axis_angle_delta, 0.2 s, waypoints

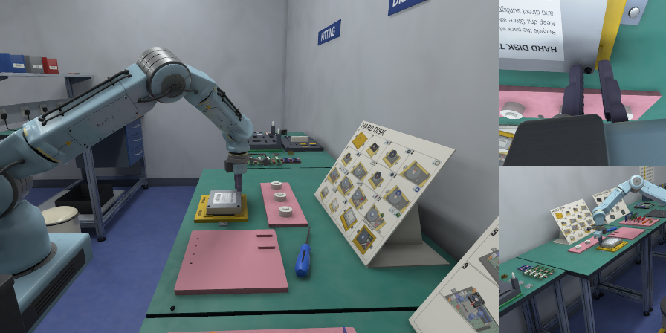R 419 -490 871, 0 -1 -100, 96 27 -1, 16. Base. Camera -508 -496 1219, 96 -3 -29, -3 -100 0

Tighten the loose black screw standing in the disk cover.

position: 0.2 0.0 0.1; rotation: 0.87 -0.49 0.00 0.7; gripper: 0.1
